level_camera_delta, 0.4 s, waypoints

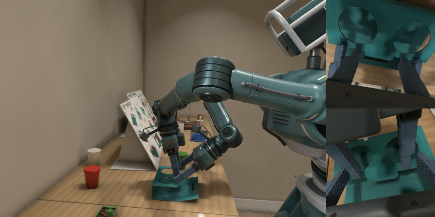R 60 322 816, -78 62 9, 11 0 99, 110. L 54 312 817, 23 97 -3, 12 0 99, 60. Base. Camera 384, 0 13 99, 100 -2 0

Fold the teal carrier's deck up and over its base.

R500501500500500500500 L472520504501500503500 B500500500
